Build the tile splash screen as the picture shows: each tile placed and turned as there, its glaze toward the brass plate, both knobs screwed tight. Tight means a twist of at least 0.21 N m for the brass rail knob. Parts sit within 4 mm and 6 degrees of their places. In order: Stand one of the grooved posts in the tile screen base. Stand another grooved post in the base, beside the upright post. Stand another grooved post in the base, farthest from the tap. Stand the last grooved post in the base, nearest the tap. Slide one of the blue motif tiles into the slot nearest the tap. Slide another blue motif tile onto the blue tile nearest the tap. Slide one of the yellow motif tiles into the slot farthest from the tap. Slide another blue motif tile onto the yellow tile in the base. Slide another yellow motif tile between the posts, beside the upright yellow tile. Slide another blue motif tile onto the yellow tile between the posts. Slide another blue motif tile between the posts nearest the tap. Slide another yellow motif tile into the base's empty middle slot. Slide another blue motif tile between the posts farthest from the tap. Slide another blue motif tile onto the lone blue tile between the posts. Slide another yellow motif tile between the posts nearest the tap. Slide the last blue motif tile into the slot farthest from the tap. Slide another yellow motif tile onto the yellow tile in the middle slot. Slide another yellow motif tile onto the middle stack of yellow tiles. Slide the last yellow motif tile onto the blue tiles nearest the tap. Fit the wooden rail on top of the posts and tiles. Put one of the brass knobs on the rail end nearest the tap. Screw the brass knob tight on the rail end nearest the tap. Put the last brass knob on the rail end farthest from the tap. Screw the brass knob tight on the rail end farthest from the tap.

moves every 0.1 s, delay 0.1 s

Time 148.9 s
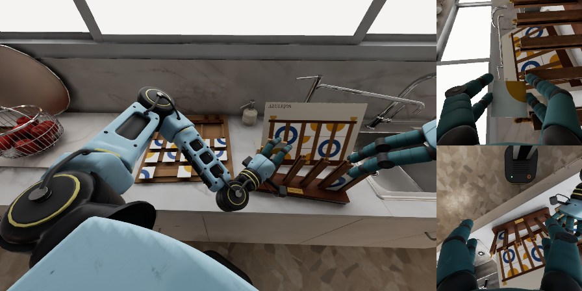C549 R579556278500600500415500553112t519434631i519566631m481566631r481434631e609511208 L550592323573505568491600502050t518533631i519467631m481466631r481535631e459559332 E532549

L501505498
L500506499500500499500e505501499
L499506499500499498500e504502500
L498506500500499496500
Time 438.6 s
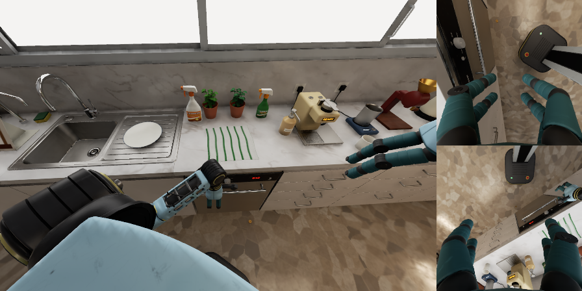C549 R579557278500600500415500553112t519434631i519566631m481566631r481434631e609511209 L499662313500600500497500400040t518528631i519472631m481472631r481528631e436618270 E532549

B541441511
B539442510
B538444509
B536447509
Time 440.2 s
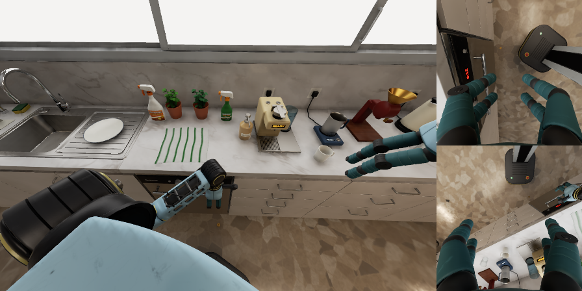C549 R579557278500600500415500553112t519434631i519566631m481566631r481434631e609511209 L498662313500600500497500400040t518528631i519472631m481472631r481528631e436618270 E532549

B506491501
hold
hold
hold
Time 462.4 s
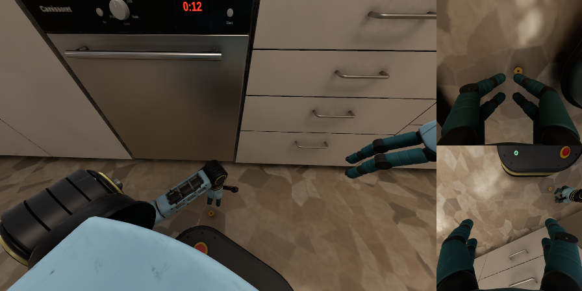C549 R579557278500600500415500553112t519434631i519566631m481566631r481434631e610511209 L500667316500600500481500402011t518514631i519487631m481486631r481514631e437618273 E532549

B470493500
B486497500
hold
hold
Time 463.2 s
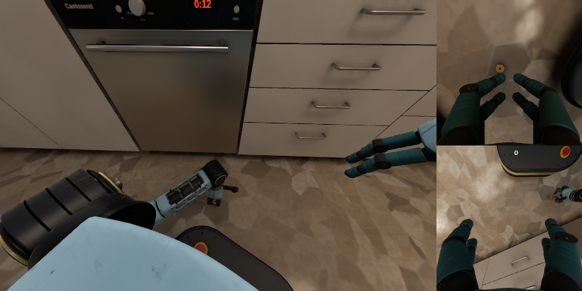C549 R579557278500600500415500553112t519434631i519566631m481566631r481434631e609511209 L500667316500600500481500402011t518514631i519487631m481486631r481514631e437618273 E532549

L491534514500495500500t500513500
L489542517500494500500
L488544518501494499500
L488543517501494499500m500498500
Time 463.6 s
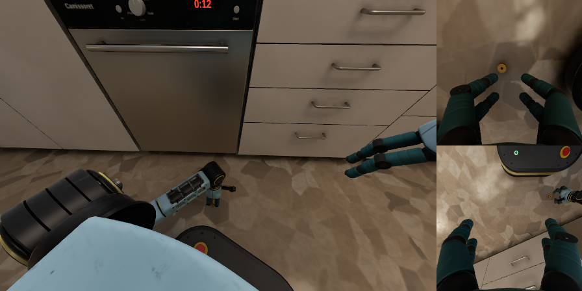C549 R579557278500600500415500553112t519434631i519566631m481566631r481434631e610511209 L498676320499600500485500401038t518527631i519473631m481473631r481527631e438618273 E532549

L490536515501495499500
L492528512
L495517508501498500500
hold
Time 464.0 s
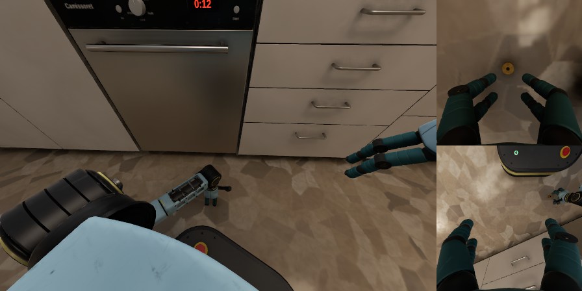C549 R579557278500600500415500553112t519434631i519566631m481566631r481434631e610511209 L495688325500600500490500400040t518528631i519472631m481472631r481529631e439618275 E532549

L499503501
hold
hold
hold
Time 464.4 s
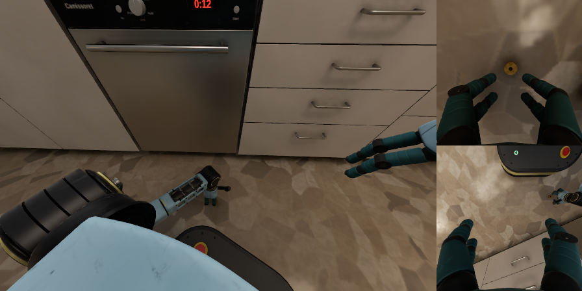C549 R579557278500600500415500553112t519434631i519566631m481566631r481434631e610511209 L494690326500600500491500400040t518528631i519472631m481472631r481529631e440618275 E532549

hold
L500501500
L500503499
L500505499
L500506499
L500507499
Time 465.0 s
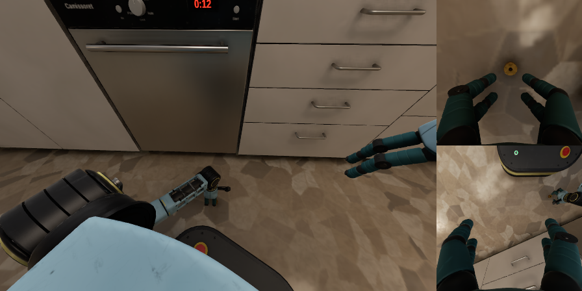C549 R579557278500600500415500553112t519434631i519566631m481566631r481434631e610511209 L494691326500600500491500400040t518528631i519472631m481472631r481529631e440619275 E532549

L500507499
L500507499500500499500
L500507499
L500507499
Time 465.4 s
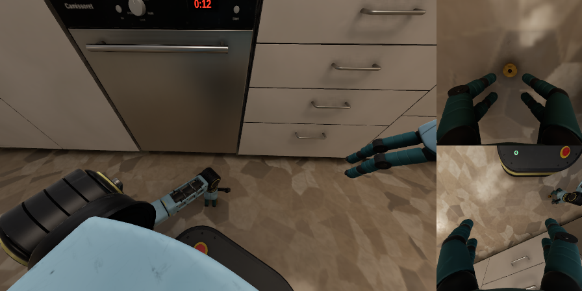C549 R579557278500600500415500553112t519434631i519566631m481566631r481434631e610511209 L494693325500600500491500400040t518528631i519472631m481472631r481529631e440619275 E532549

L500507499
L500507500
L500507500
L500507500
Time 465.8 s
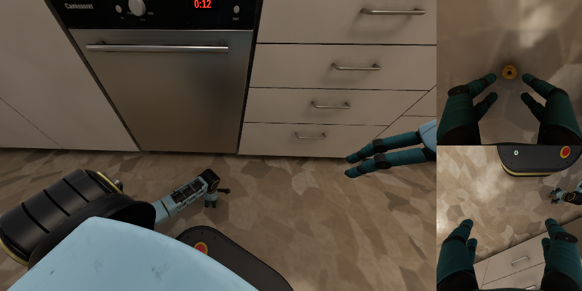C549 R579557278500600500415500553112t519434631i519566631m481566631r481434631e610511209 L494696325500600500491500400040t518528631i519472631m481472631r481529631e441619275 E532549

L500507500
L500507500
L500507500
L500507500
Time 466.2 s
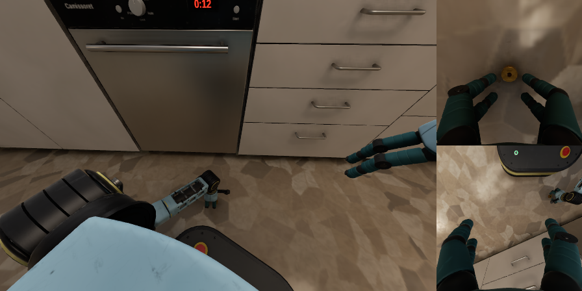C549 R579557278500600500415500553112t519434631i519566631m481566631r481434631e610511209 L494698325500600500491500400040t518528631i519472631m481472631r481529631e442619275 E532549

L500507500
L500507500
L500506500
L499507500
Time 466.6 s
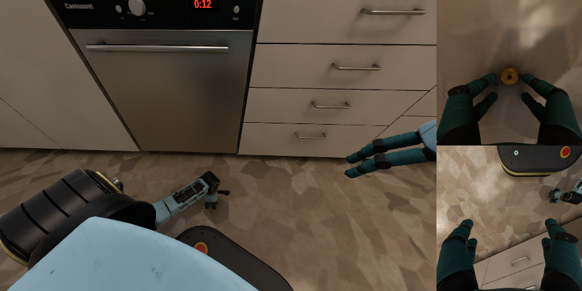C549 R579557278500600500415500553112t519434631i519566631m481566631r481434631e610511209 L494701325500600500491500400040t518528631i519472631m481472631r481529631e442619275 E532549

L500506500
L500505500
L500504500
L500503500
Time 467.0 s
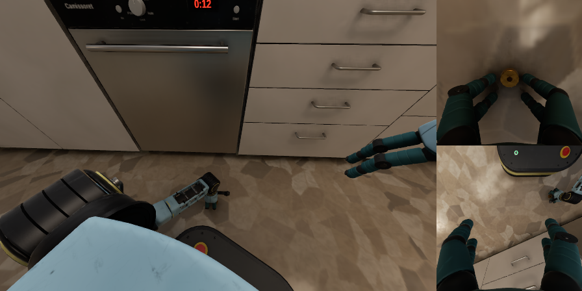C549 R579557278500600500415500553112t519434631i519566631m481566631r481434631e610511209 L494703325500600500491500400040t518528631i519472631m481472631r481529631e443619276 E532549

L500503500
L500503500
L500503500
L500500500
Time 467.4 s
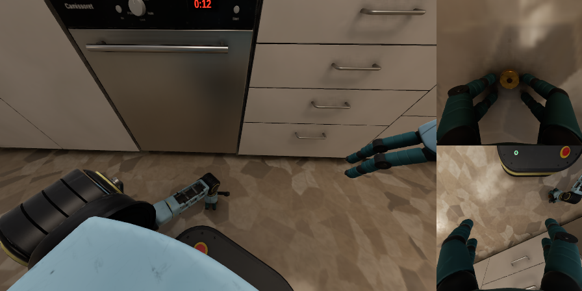C549 R579557278500600500415500553112t519434631i519566631m481566631r481434631e610511209 L494704325500600500491500400040t518528631i519472631m481472631r481529631e444619276 E532549

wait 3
Lm500499500
hold
L500499500t500493500i500507500m500507500r500493500
L500498500t500494499i500509498m500510498r500491498
L500497500t500482494i500526491m500527491r500473491
Lt500473488i500539480m500539479r500460479
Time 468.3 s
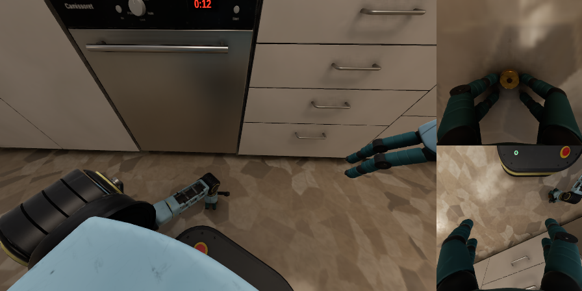C549 R579557278500600500415500553112t519434631i519566631m481566631r481434631e610511209 L494704325500600500491500400031t518524631i519476631m481476631r481524631e444619276 E532549

Lt500473487i500537478m500536478r500463478
Lt500473488i500538478m500523485r500477485
Lr500478486
hold
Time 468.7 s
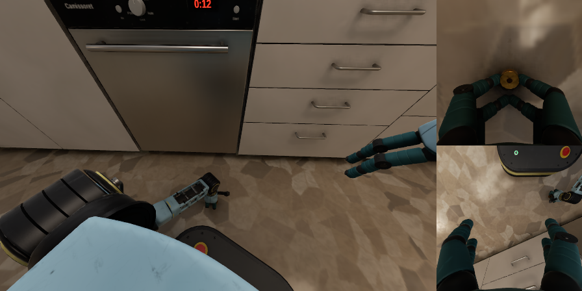C549 R579557278500600500415500553112t519434631i519566631m481566631r481434631e610511209 L494703325500600500491500400021t518519629i519482629m481495624r481505624e443619276 E532549

L500499500i500539477m500522486
Lt500476489i500538477r500478486
Lt500478490i500537479m500520487r500480487
L500498500t500478491i500536480m500519488r500481488
L500496500t500479491i500534481m500518489r500482489
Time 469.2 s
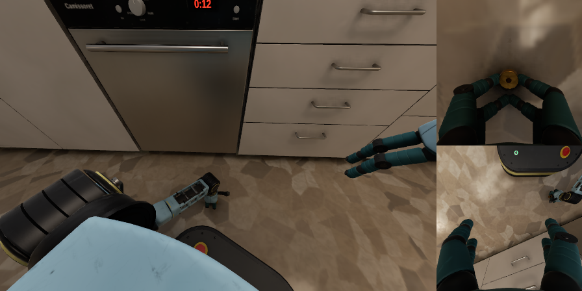C549 R579557278500600500415500553112t519434631i519566631m481566631r481434631e610511209 L494703325500600500491500400021t518518629i519481630m481495625r481505625e443619275 E532549

L500494500t500480492i500534482m500517490r500483490
L500493500i500533483
L500492500t500480492i500532483m500516491r500484491
L500492500t500481492i500531484m500515491r500485491
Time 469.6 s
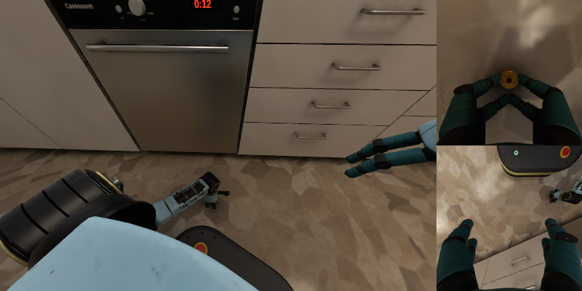C549 R579557278500600500415500553112t519434631i519566631m481566631r481434631e610511209 L494702325500600500491500400021t518519629i519481630m481495625r481505625e443619275 E532549

L500493500m500515492r500485492
L499495500t500481493m500514492
hold
L500498500t500482493i500530485r500486492
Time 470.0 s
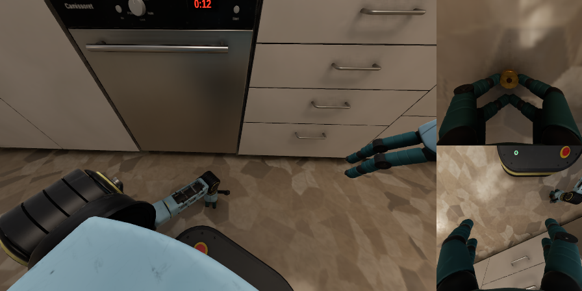C549 R579557278500600500415500553112t519434631i519566631m481566631r481434631e610511209 L494700325500600500491500400021t518519630i519481630m481495626r481506626e442619275 E532549

hold
Li500529486m500513493r500487493
hold
Li500528486
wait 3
Lt501483493m500512493r500488493
hold
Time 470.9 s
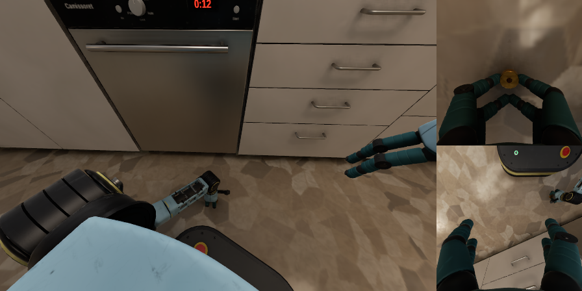C549 R579557278500600500415500553112t519434631i519566631m481566631r481434631e610511209 L494699325500600500491500400021t518519630i519481630m481495626r481506626e442619275 E532549

hold
hold
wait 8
Lt499485495i500526488m500510495r500490495
Lt499486496i500524490m500508496r500492496
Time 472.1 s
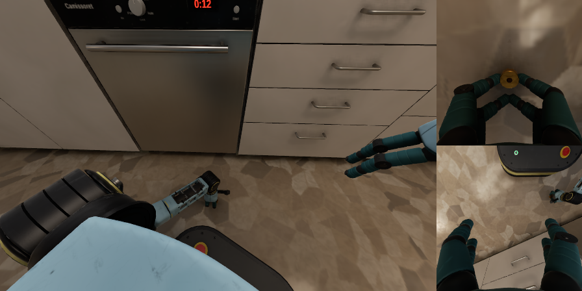C549 R579557278500600500415500553112t519434631i519566631m481566631r481434631e610511209 L494699325500600500491500400021t519519630i519481630m481495626r481506626e442619275 E532549

L500499500t499487496i500522491m500507497r500493497
L500498500t500487496i500521491m500506497r500494497
Lt500487496i500520492r500495498
L500496500t500488496i500519492m500505498
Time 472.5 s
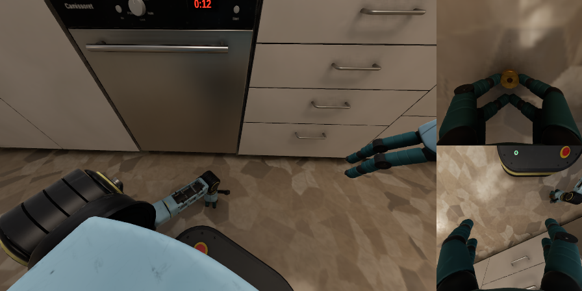C549 R579557278500600500415500553112t519434631i519566631m481566631r481434631e610511209 L494699325500600500491500400022t518520630i519482630m481494626r481506626e442619275 E532549

L500492500r500495498
L501487499m500504498
L502481498
L504475498
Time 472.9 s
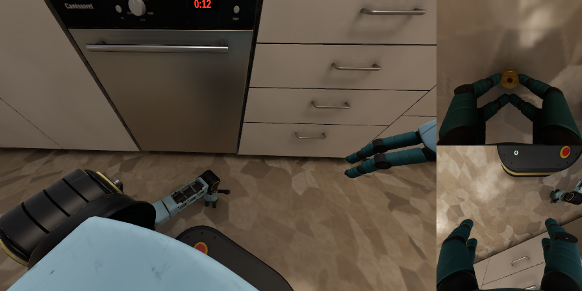C549 R579557278500600500415500553112t519434631i519566631m481566631r481434631e610511209 L494697325500600500491500400022t518520630i519482630m481494626r481506627e441619275 E532549

L505468497
L506461497i500518493r500496498
L507454496
L508448495
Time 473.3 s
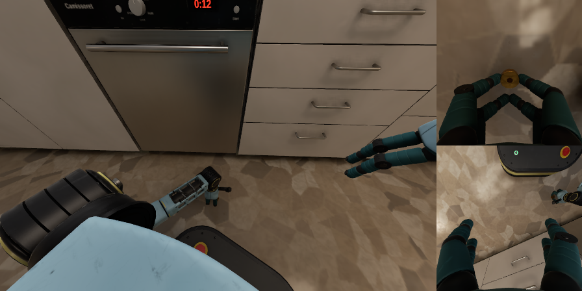C549 R579557278500600500415500553112t519434631i519566631m481566631r481434631e610511209 L496688324501600501491501400022t518520630i519482630m481494626r481506627e439619274 E532549

L509444495t500489496
L509441494m500504498
L509441495
L509442495
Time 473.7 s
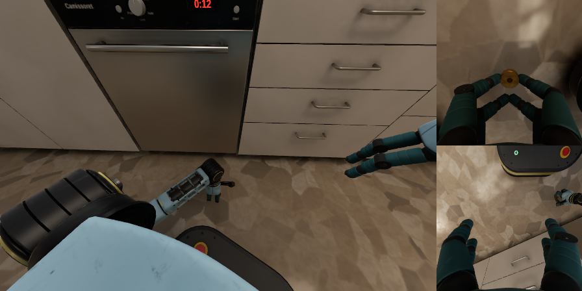C549 R579557278500600500415500553112t519434631i519566631m481566631r481434631e610511209 L498671323501600501491501400022t518520630i519481630m481494626r481506627e439618274 E532549

L508446495
L507451495
L507458496e506497519
L506464497e493490535
